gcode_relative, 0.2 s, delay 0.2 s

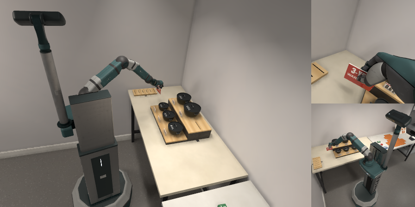R 314 -701 197, 35 -21 -91, -7 -98 19, 0, tips 15 40 124, 20 54 125, 4 54 125. Base. Camera -1121 116 1151, 72 -40 -57, -44 -89 7

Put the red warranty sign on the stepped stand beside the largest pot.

M100 (base) -44.8 0.5 -1.4
